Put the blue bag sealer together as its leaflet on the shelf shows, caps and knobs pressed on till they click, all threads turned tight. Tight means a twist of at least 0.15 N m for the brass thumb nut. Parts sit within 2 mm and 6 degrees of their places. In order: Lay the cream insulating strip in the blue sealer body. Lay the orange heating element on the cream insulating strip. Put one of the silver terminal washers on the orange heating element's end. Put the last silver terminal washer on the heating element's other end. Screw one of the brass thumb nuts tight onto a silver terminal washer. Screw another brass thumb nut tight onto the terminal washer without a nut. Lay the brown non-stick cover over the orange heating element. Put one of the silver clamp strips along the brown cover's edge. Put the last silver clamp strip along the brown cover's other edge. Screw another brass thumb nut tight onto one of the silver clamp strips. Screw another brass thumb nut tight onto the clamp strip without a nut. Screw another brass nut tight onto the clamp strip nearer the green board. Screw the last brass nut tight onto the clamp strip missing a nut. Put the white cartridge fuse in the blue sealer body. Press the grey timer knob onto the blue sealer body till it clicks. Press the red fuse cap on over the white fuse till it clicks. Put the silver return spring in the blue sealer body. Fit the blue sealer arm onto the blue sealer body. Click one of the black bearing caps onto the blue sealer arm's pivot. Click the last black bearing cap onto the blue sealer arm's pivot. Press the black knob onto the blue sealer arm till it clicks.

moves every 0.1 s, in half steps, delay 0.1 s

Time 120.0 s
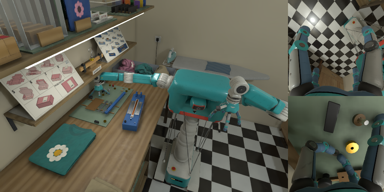C536 R403736574501600500529499404011t500488611i590500614m500512611r408500612e475681568 L613653415500600500405500531126t500573623i573500623m500427623r427500623e679632414

hold
R500494500
R502474501i497500502
R499460502501500503500r506500504
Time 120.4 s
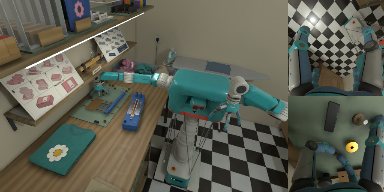C536 R403735574501600500529499404010t500488611i587500616m500511611r411500614e475681568 L613653415500600500405500531126t500573623i573500623m500427623r427500623e679632414

R499466502505500516500r506500504
R502482501508500527500
R504486502509500533500r505500503
R502482501512500536500
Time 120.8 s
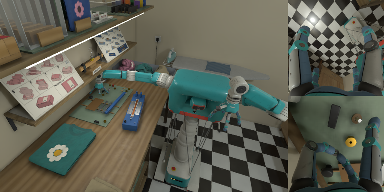C536 R403730574487599504528508404010t500488611i584500618m500511611r417500618e481681578 L613653415500600500405500531126t500573623i573500623m500427623r427500623e679632414

R501476498513500539500e549522552
R501470498513500539500e545520543
R505458496511500538500e542512539
R509444491512498536500e538504535
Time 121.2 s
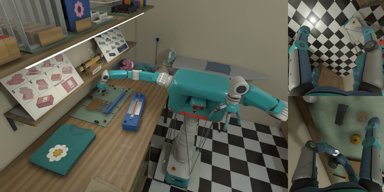C536 R403724574459590514523525406010t500488611i584500618m500511611r419500620e491685590 L613653415500600500405500531126t500573623i573500623m500427623r427500623e679632414

R522440476
R540448453498500495500
R547460444492500477500
R547466444490500472500
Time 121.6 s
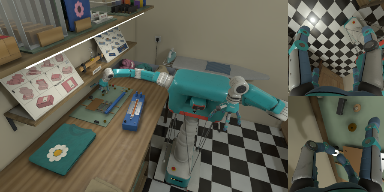C536 R409713567453587516522529407010t500488611i584500618m500511611r419500620e496684595 L613653415500600500405500531126t500573623i573500623m500427623r427500623e679632414

R546468446490500469500
R546468446490500469500
R542470448490500469500
R540472453488500468500e477474480
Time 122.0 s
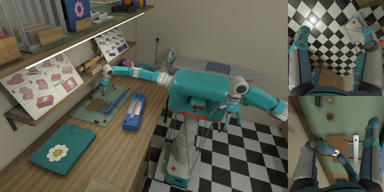C536 R420706555473596509527516405010t500488611i584500618m500511611r420500620e491679591 L613653415500600500405500531126t500573623i573500623m500427623r427500623e679632414

R540472453491500479500e483466489
R544470449498500495500e493476496
R540474456501500503500e496488498
R528480470
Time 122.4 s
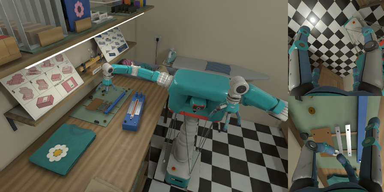C536 R430700544484599505528510405010t500488611i584500618m500511611r420500620e487674589 L613653415500600500405500531126t500573623i573500623m500427623r427500623e679632414

R515488485499500502500
hold
hold
hold
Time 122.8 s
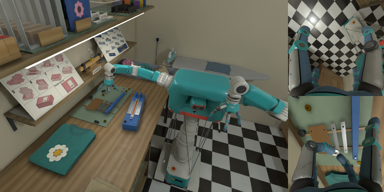C536 R433699541483598505528510405010t500488611i584500618m500511611r420500620e487673589 L613653415500600500405500531126t500573623i573500623m500427623r427500623e679632414

R513502484501496498500
R530504466500492496500
R545504447500488496500e494488494
R557506433499484493500e490472492
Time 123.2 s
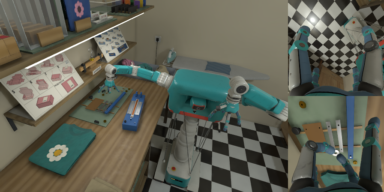C536 R437699536485599505532510406010t500488611i584500618m500511611r420500620e486673588 L613653415500600500405500531126t500573623i573500623m500427623r427500623e679632414

R563510427500482491500e485476482
R566510427500482491500e481488473
R564508426498482492500e476490469
R564508426498482492500e475486466
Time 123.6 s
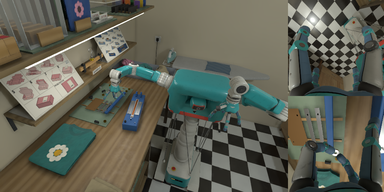C536 R451702520490599504545508411010t500488611i584500618m500511611r420500620e483669584 L613653415500600500405500531126t500573623i573500623m500427623r427500623e679632414

R566510427498482492500e476476461
R566510427499482490500
R564508426499482490500
R562506429498482492500
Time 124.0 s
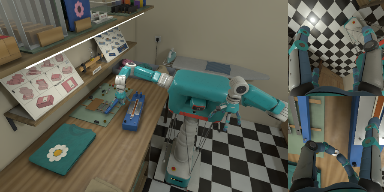C536 R466705504496600502557504418010t500488611i584500618m500511611r420500620e477664575 L613653415500600500405500531126t500573623i573500623m500427623r427500623e679632414

R556508440497484494500
R547506448497488494500
R532504463497490496500
R520502477497494496500
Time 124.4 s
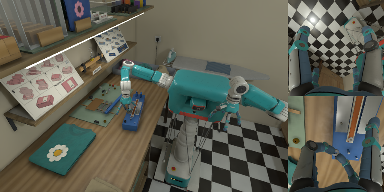C536 R477707491500600501566501425010t500488611i584500618m500511611r420500620e473655564 L613653415500600500405500531126t500573623i573500623m500427623r427500623e679632414

R510498490
hold
hold
B499500500
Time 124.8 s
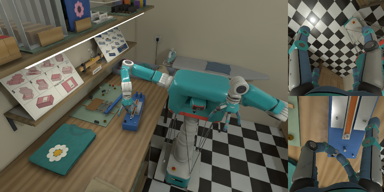C536 R479707489502600500567499426010t500488611i584500618m500511611r420500620e472653561 L613653415500600500405500531126t500573623i573500623m500427623r427500623e679632414

B493500500
R501498503 B481500499
B468500499
B456500498
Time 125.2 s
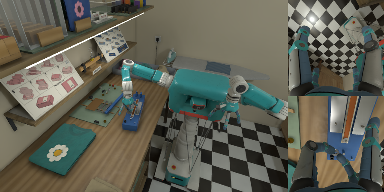C536 R481707494502600501567499426010t500488611i584500618m500511611r420500620e474653565 L615654420500600501405500531126t500573623i573500623m500427623r427500623e680632418

Rt500504498m500496498r501500501 B447500498
B442500497
B441500496
Rm500495497r499500499 B442500496
